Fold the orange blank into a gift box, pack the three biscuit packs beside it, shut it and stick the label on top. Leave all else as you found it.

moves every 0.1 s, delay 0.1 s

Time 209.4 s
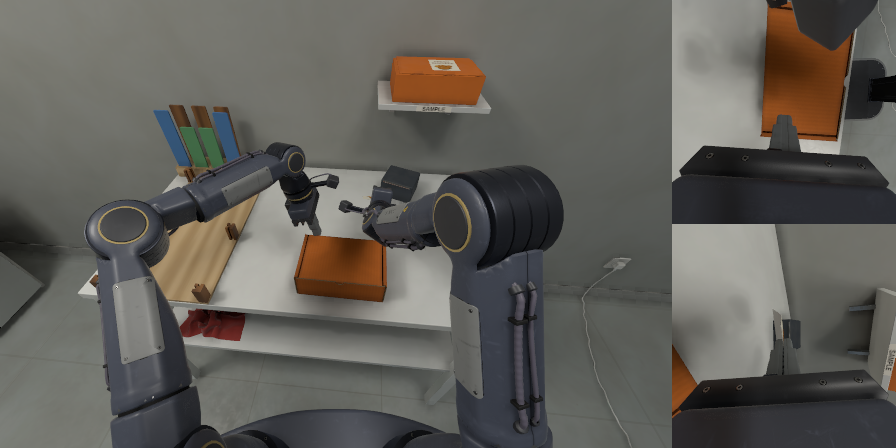C545 R529631403508544590514410542000e540548299 L489639379526596496487500401000e421580323 E500545

R469499447500498497500e485488475
R470499446501500496500e478490473
R470500446501503495500
R470502446500504495500
R477507458500503496500
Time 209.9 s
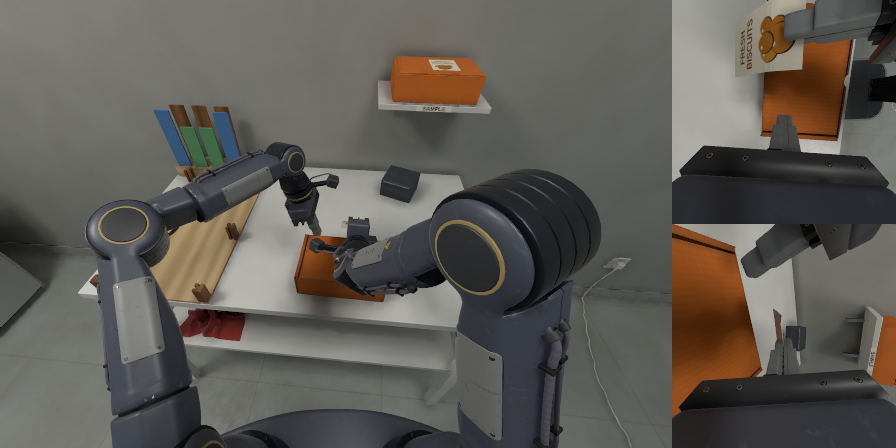C545 R512631375507542590508409542000e533541285 L489639380526596496487500401000e421580323 E500545

R488513475
R496512489
R499505497500500499500
R500500499
hold
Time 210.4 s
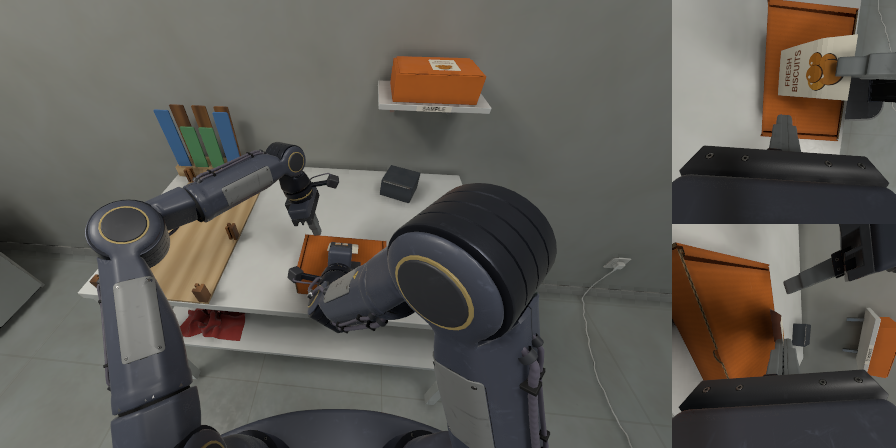C545 R505636363511542590505409542000e524542282 L489639380526596496487500401000e421580323 E500545

hold
hold
hold
hold
hold
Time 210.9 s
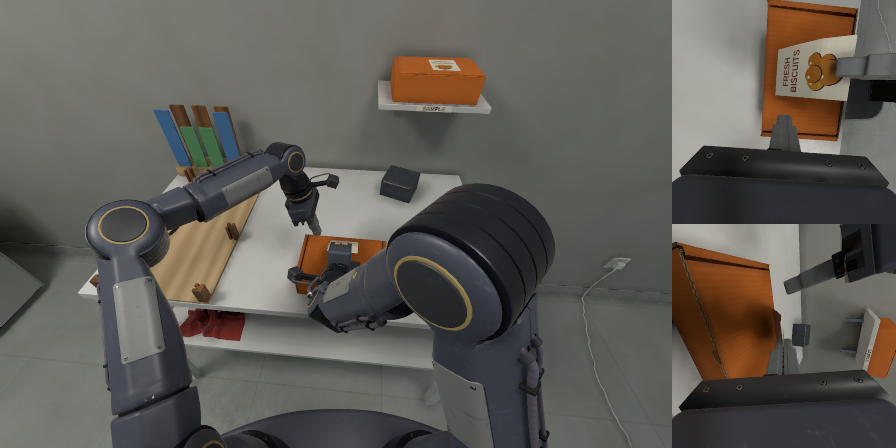C545 R505636363511542590505409542000e524542282 L489639380526596496487500401000e421580323 E500545

R500508497
R500516495 L503500499
R500518494 L515503498
R500517493 L529506498
R500516492 L537507497
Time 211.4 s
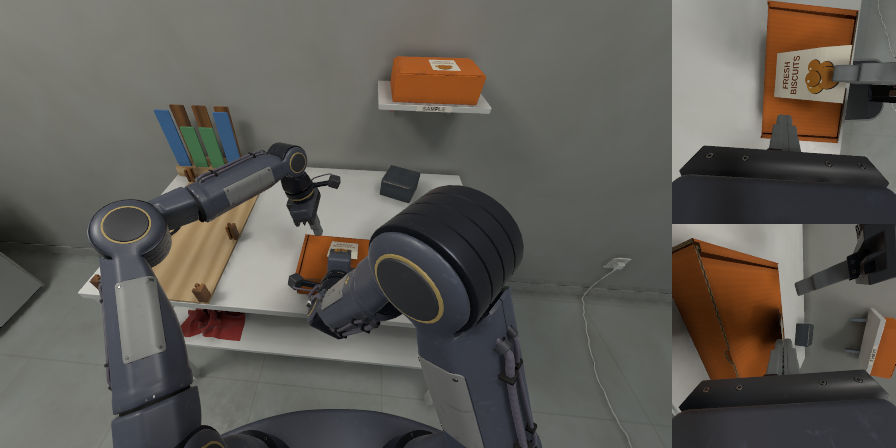C545 R505642361511542590505409541000e519546286 L493640379526596496487500401000e426581325 E500545

R500514493e486509505 L536508498
R500513494 L532513498
R499512495 L527518498
R500507497 L516518499
L506515499
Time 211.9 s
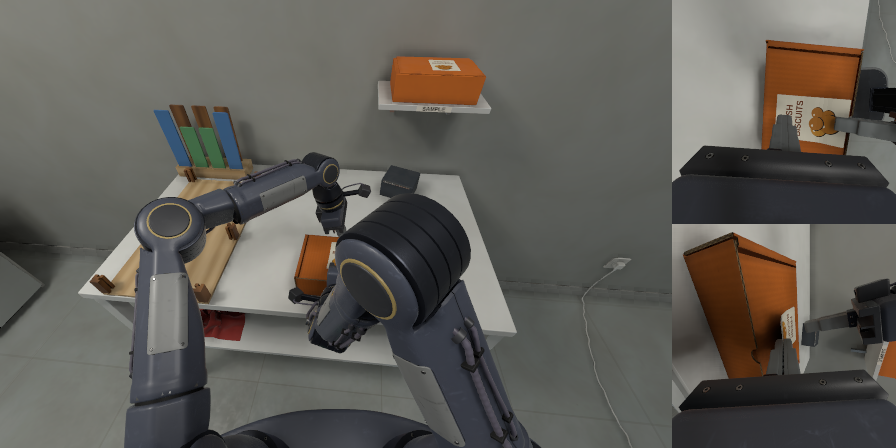C545 R505650358511542590505409542000e513550288 L509648379526597496487500401000e436585329 E500545

R500497499 L500512498e498508503
R500496498500500500512 L499510499e498508503
Le499504501
R500498498 L500504499
R500499498
